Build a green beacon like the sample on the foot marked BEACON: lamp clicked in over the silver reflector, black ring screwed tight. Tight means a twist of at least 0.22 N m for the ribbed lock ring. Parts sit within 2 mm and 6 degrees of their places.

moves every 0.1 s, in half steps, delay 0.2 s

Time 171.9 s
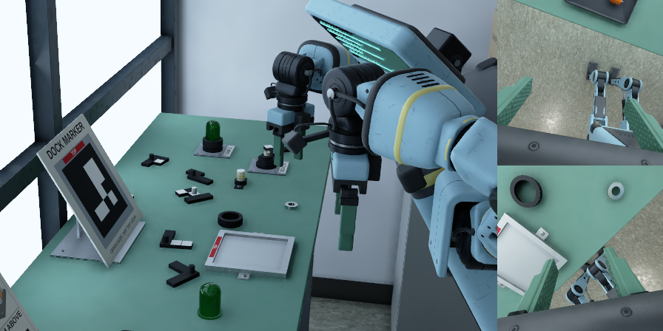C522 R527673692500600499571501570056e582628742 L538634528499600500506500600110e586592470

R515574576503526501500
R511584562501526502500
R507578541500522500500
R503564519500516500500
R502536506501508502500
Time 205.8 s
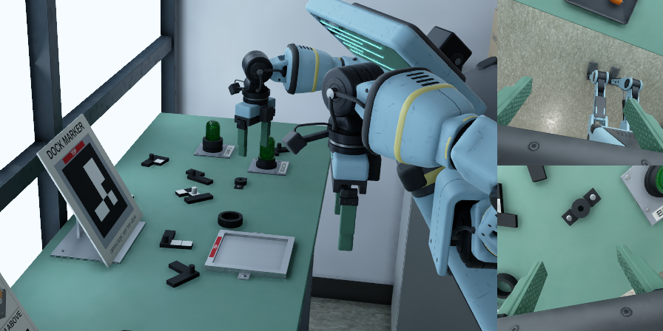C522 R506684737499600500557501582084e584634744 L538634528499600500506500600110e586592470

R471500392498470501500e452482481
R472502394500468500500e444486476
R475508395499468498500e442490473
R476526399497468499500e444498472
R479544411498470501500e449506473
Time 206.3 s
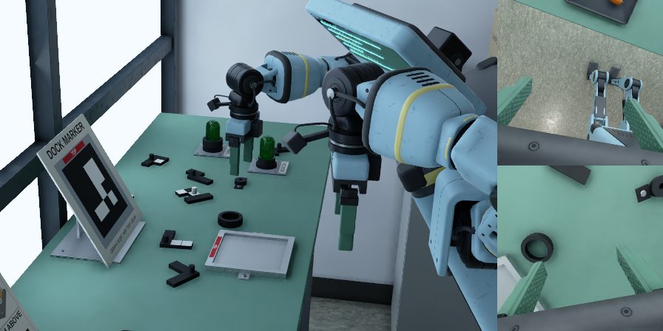C522 R499685708499600500530500596084e571631739 L538634528499600500506500600110e586592470

R485556440500474500500
R492554469500480500500
R498536489498488501500
hold
hold
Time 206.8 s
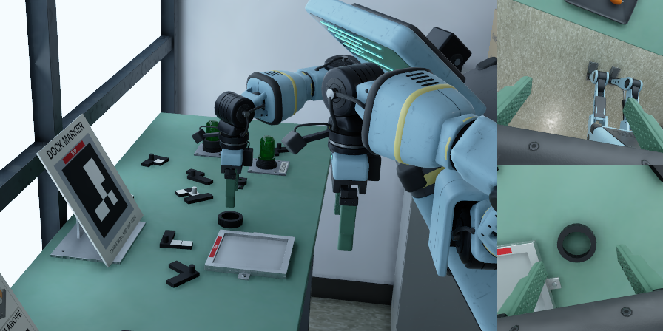C522 R495697691500600499506501600084e559633733 L538634528499600500506500600110e586592470

hold
R499516498
R498534497
R498546497
R498548497501500502500
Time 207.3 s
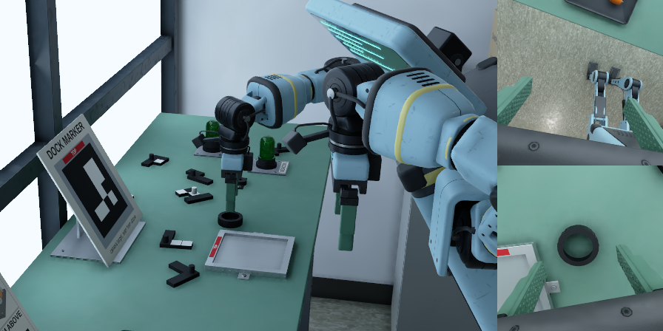C522 R495700690499600499505501600084e559634733 L538634528499600500506500600110e586592470

R499542498
R500530500
R500514500500500500500
hold
hold
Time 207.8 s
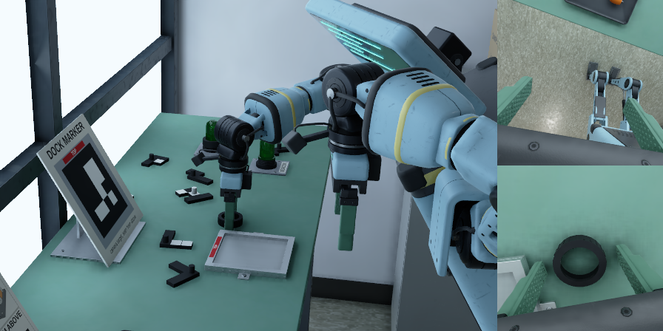C522 R494710690499600499506501600084e557638732 L538634528499600500506500600110e586592470

R500500500500500500460
R500500500500500500460
R500500500500500500460
R500500500500500500460
R500500500500500500490
R500500500500500500490
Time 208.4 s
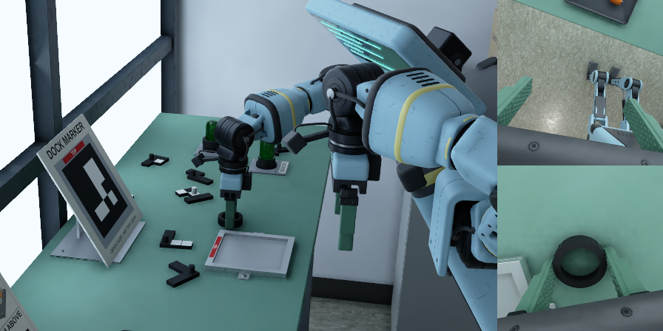C522 R494710690499600499505501600057e557639732 L538634528499600500506500600110e586592470

R500500500500500500490
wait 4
R500474500500504500500
R501446502500510500500e508476505
R502422511500516500500e510466505
R505410523500520500500e519466511
R510412541499522498500
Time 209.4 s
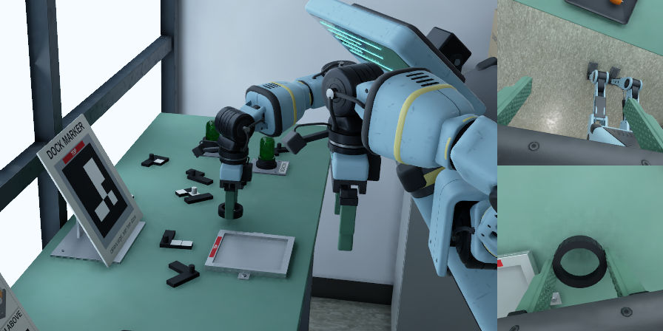C522 R494703690499600499511501599057e558636732 L538634528499600500506500600110e586592470

R517426560499522498500
R519448578500522500500
R522472593502522499500
R523488599501522497500
R524496601500522500500
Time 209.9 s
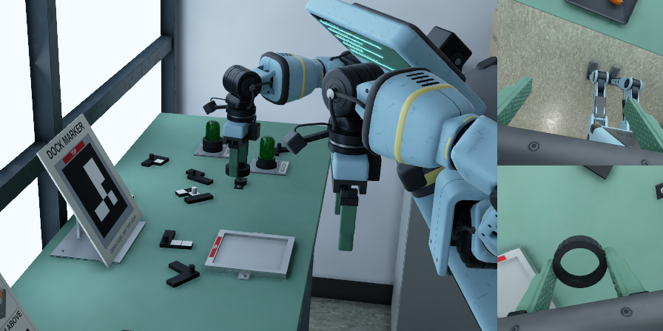C522 R498684703498600499529501596057e568630737 L538634528499600500506500600110e586592470

R524500601500522500500
R524502601500522500500e541502512
R524502601500522500500
R524498601500522500500
R526500600502520499500
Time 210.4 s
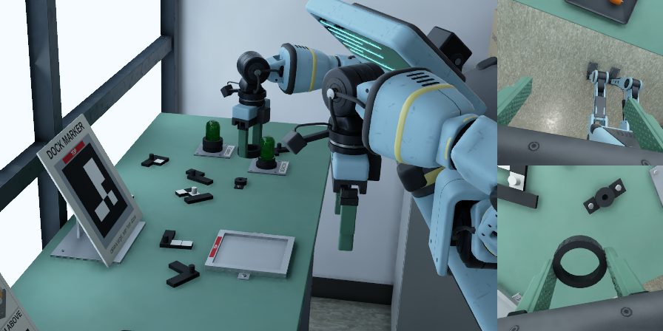C522 R505683734499600499550502586057e580633743 L538634528499600500506500600110e586592470

R526500600502520499500
R524500601500522500500
R523500599500522500500
R523504595503520501500
R521508584503518501500
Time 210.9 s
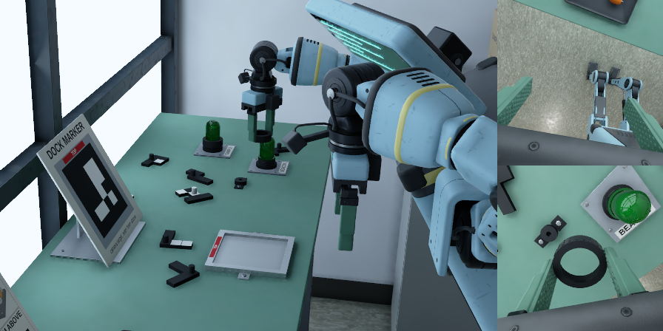C522 R511682759499600498565502576057e586635744 L538634528499600500506500600110e586592470

R516514561502516499500
R509516540502512499500
R504512521
hold
R500502500
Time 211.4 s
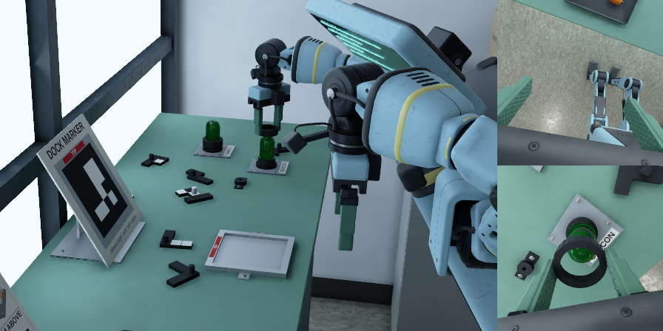C522 R516685779499600499577501564057e585635744 L538634528499600500506500600110e586592470

hold
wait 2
R500516500
R500534500
R501542502
R501542502
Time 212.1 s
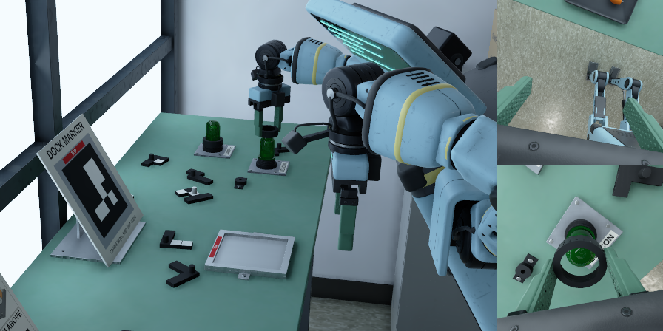C522 R516687780499600500577501564057e584636744 L538634528499600500506500600110e586592470

R500542500e501502502
R500540500
R500534500
R500528500
R500520500
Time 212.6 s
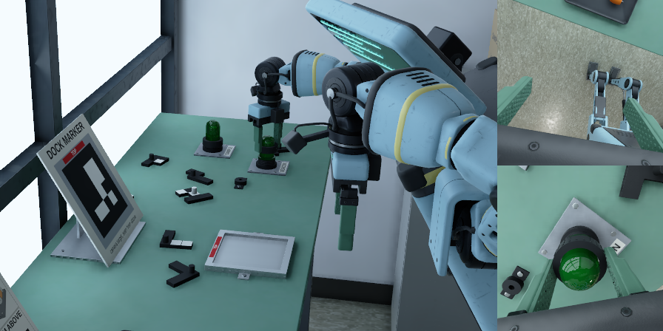C522 R516699780499600499577501564057e584638744 L538634528499600500506500600110e586592470

R500512500
R500506500
hold
hold
R499502503500544500500
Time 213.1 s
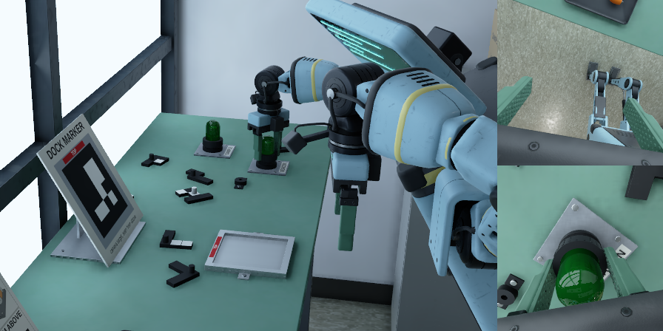C522 R516704779499600499577501564057e584639744 L538634527499600500506500600110e586592470

R499502503500586500500
R499502503498602501500
R501502502498604501500
R501502502500606500500
R501502502498606501500
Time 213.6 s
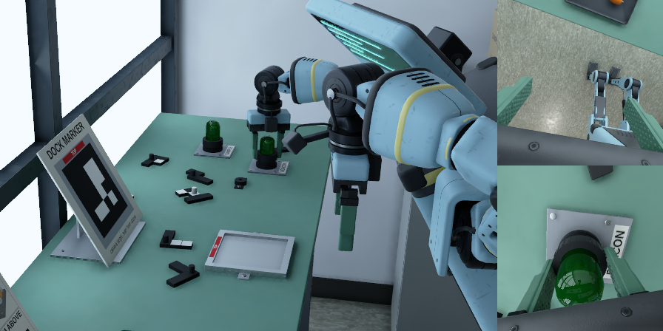C522 R516704779499600499600501509057e584639744 L538634527499600500506500600110e586592470

R501502502498604501500e503494501
R501502502500602500500
R501502502500604500500
R503502501500604500500
R503502501500602500500
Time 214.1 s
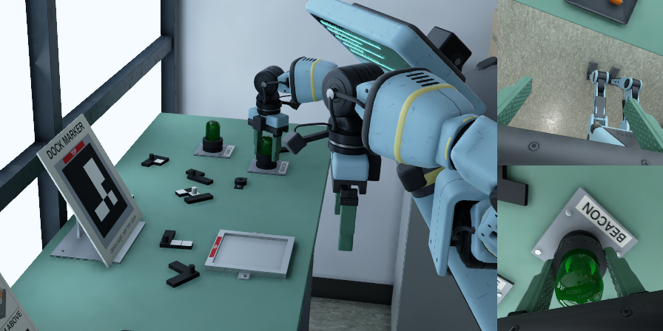C522 R516704779499600499562500422057e584639744 L538634528499600500506500600110e586592470

R503502501498602501500
R503502501498604501500
R503502501498604501500e499494503
R503502501498602501500
R502502499498602501500
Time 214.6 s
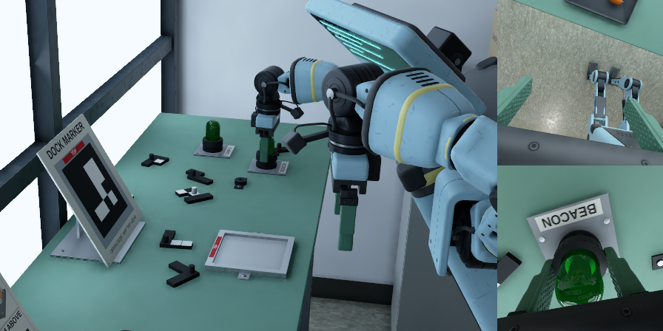C522 R516704780499600500470499405057e584639744 L538634528499600500506500600110e586592470

R502502499498604501500
R502502499498604501500
R502502499498602501500
R502502499498602501500
R502502499498604501500
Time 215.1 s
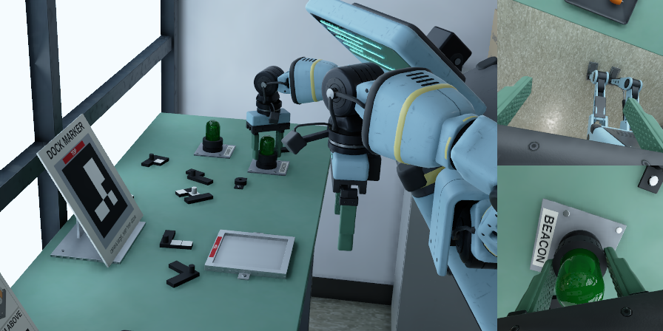C522 R516704780499600500404499472057e583639744 L538634528499600500506500600110e586592470

R501502497498604501500e503494501
R501502497499602503500
R499502498499602503500
R499502498499604503500
R499502498499604503500
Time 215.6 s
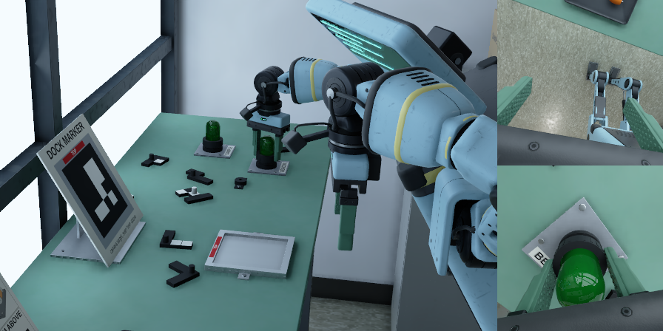C522 R516704780500600500423500564057e583638744 L538634528499600500506500600110e586591470

R500502500499602503500
R500502500499594503500
R500502500501560502500
hold
hold
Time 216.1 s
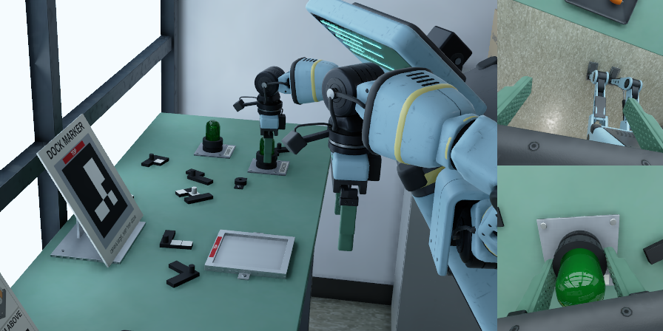C522 R516704780499600499504501600057e584639744 L538634528499600500506500600110e586591470

hold
R498502501500500500510
hold
hold
hold
R500498500501474502500e504494502
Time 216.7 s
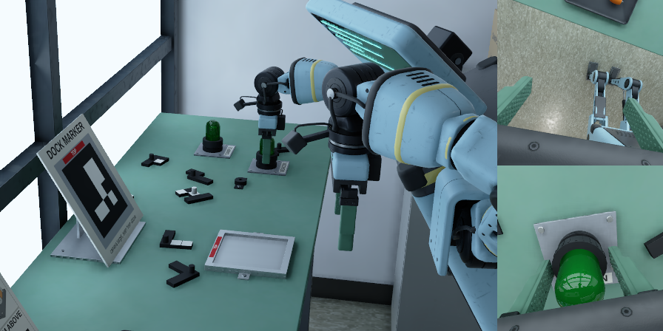C522 R516705780499600499508501600067e583639744 L538634528499600500506500600110e586591470

R500498500501430502500
R500500500500402500500
R500502500500394500500
R500500500502392499500
R500500500502390499500
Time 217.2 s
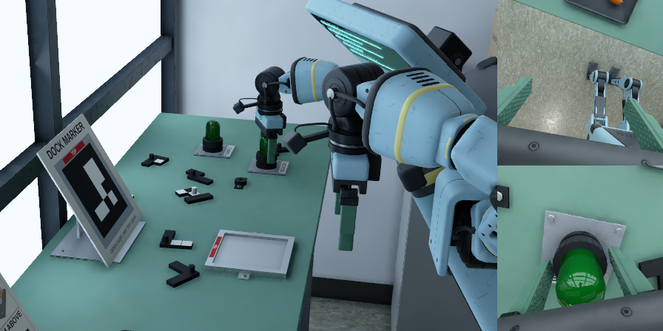C522 R516705780498600499464500593067e584639744 L538634528499600500506500600110e586592470

R500500500500390500500e500494500
R500500500500392500500
R500498500500392500500
R500500500500392500500
R500500500501392502500
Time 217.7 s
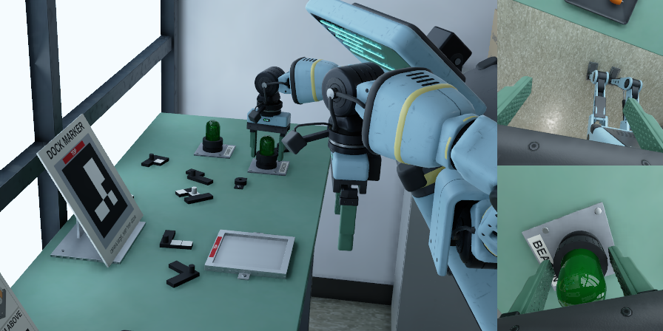C522 R516705780499600499402499517067e584638744 L538634528499600500506500600110e586592470

R500500500501390502500
R500500500502390499500
R500500500502392499500
R500502500500392500500e500494500
R500500500500392500500
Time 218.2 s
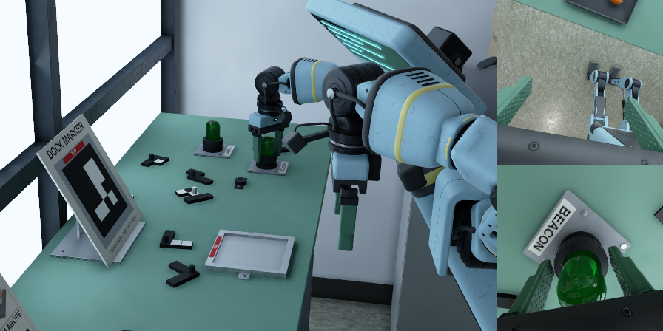C522 R516704780499600499435499424067e584639744 L538634528499600500506500600110e586592470

R499498498501392502500
R500502500500392500500
R501502502500392500500
R500500500500392500500
R500500500500390500500
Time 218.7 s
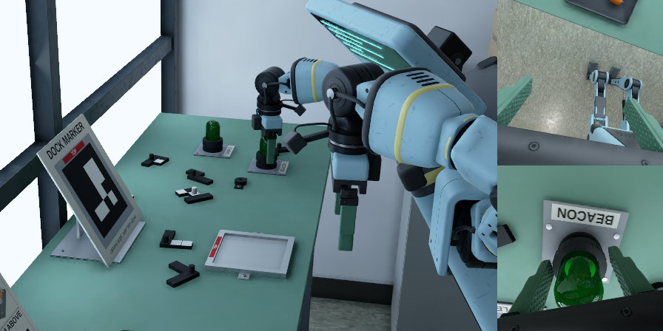C522 R516705780499600499532500405067e584639744 L538634528499600500506500600110e586591470

R500498500500390500500
R500500500502392499500e500494500
R500500500501392502500
R497500499500392500500
R500500500500392500500
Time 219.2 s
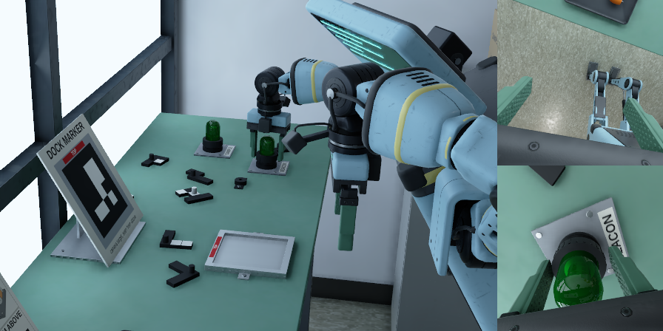C522 R516705780499600499598501479067e584639744 L538634528499600500506500600110e586591470

R500500500500416500500
R500500500500460500500
R500500500
hold
R500500500500500500460
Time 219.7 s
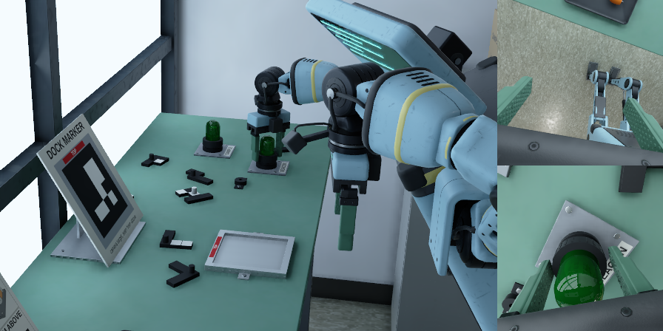C522 R516704780499600499584502555067e584639744 L538634528499600500506500600110e586591470

R500500500500500500460
R500500500500500500460
R500500500500500500490
R500500500500500500490
R500500500500500500490
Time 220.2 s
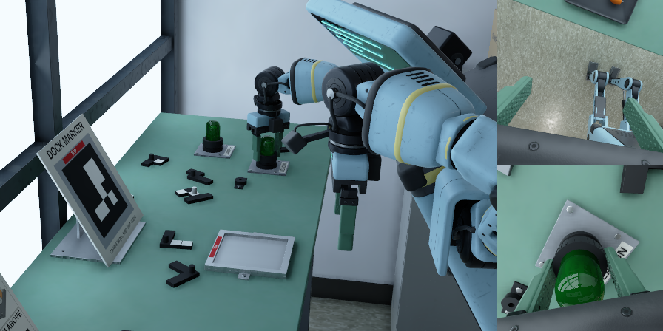C522 R516704780499600499583502555057e584639744 L538634528499600500506500600110e586591470

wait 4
R500500500500546500500
R500500500500592500500
R500502500500608500500e503494501
R500502500500608500500
R500500500500610500500
R500500500500610500500
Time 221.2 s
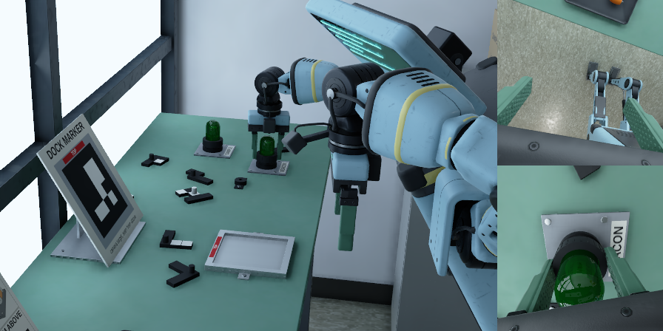C522 R516705780499600499600501493057e584639744 L538634528499600500506500600110e586592470

R500500500498608501500
R500500500498608501500
R500500500498610501500
R500500500498610501500e498494501
R500500500498608501500
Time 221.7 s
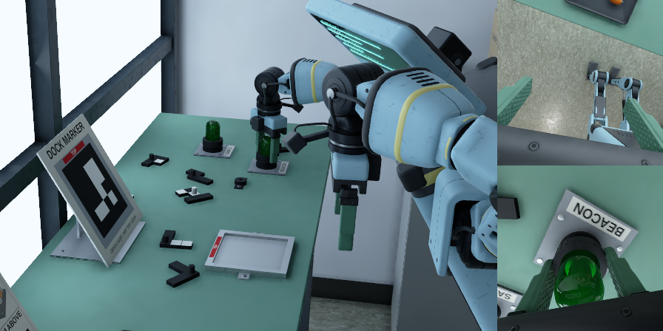C522 R516705780499600500545500411057e584639744 L538634528499600500506500600110e586592470

R500500500498608501500
R502500499498610501500
R502500499498610501500
R500500500498608501500
R500500500497608502500
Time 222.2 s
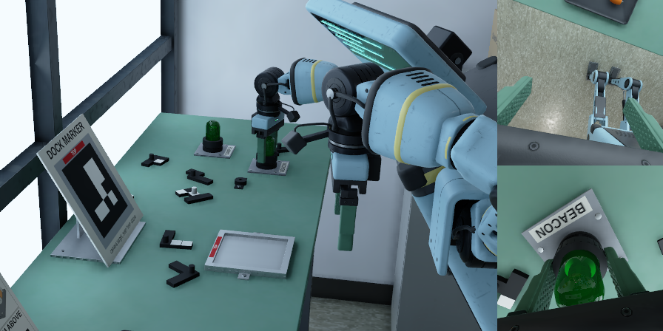C522 R516705780499600500446500416057e584639744 L538634528499600500506500600110e586591470

R500500500497610502500e503494501
R500500500497610502500
R500500500499608503500
R500500500499608503500
R500500500499610503500
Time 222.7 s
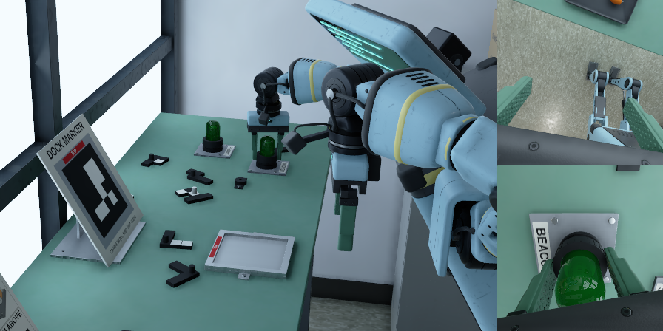C522 R516705780500600500400500503057e583638744 L538634528499600500506500600110e586592470

R500500500499610503500
R500500500499608503500e504496502
R500500500501608502500
R500500500501608502500
R500500500501602502500
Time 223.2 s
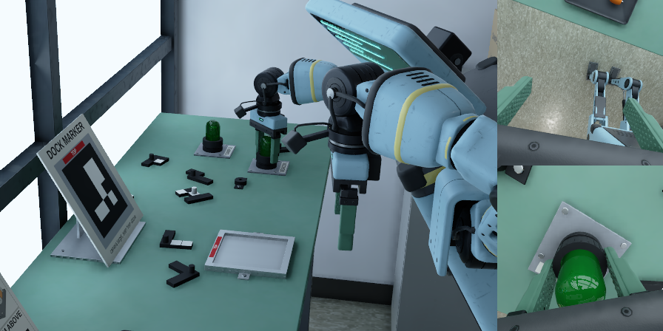C522 R516705780499600499451501587057e583639744 L538634528499600500506500600110e586592470

R500500500501564502500
hold
hold
hold
R500500500500500500510
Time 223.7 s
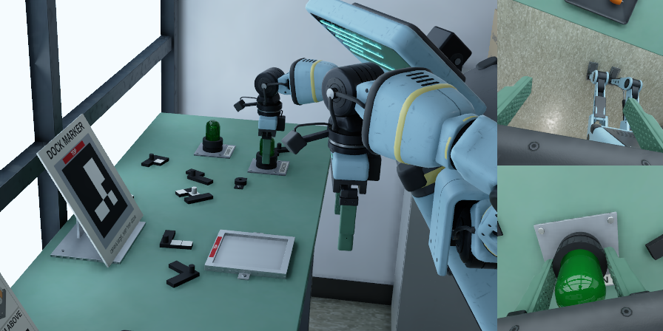C522 R516705780499600499508501600057e583639744 L538634528499600500506500600110e586592470

hold
hold
hold
R501500502503476501500
R500500500503432501500
R500500500500402500500
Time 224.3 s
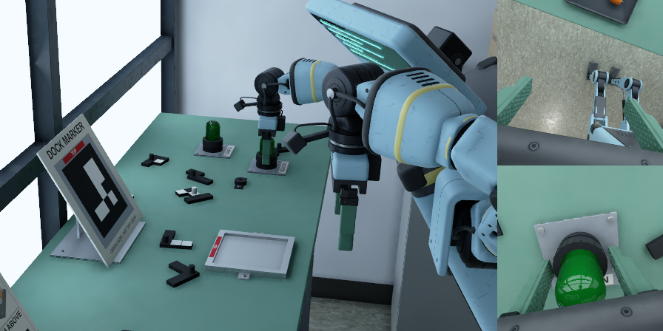C522 R516705780499600499508501600067e583639744 L538634528499600500506500600110e586592470

R500500500500392500500e498494501
R500500500500392500500
R499500498502392499500
R500502500502392499500
R498500501500392500500
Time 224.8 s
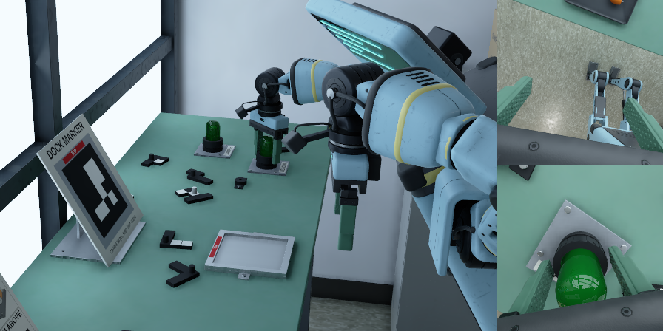C522 R516705780498600499431500572067e584638744 L538634528499600500506500600110e586592470

R501500502500392500500
R500500500501392502500
R500500500501392502500
R500500500500390500500e500492500
R500500500502390499500
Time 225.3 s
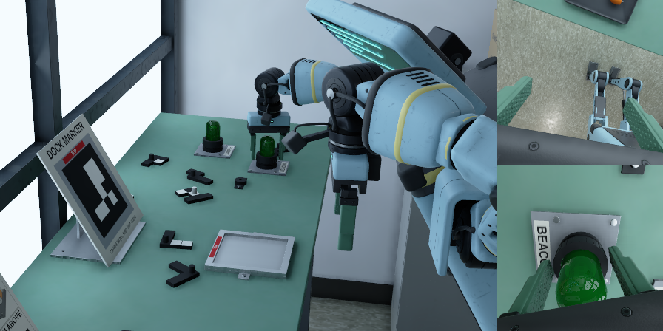C522 R516705780499600499403498478067e584639744 L538634528499600500506500600110e586592470

R498498501502392499500
R502500499500392500500
R500500500500392500500
R500500500500392500500
R500500500500392500500
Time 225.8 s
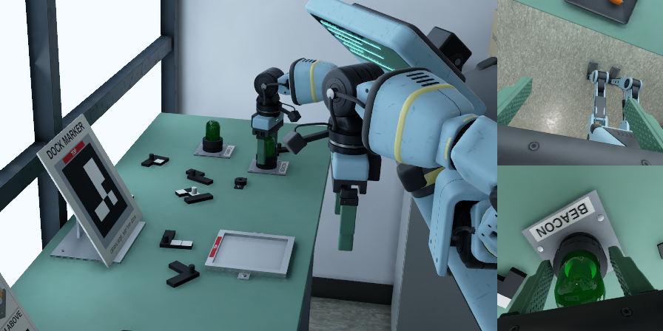C522 R516705780499600499470499405067e584639744 L538634528499600500506500600110e586592470

R500500500501392502500
R500500500501392502500
R500500500502392499500e500496500
R500500500502392499500
R499500498500390500500
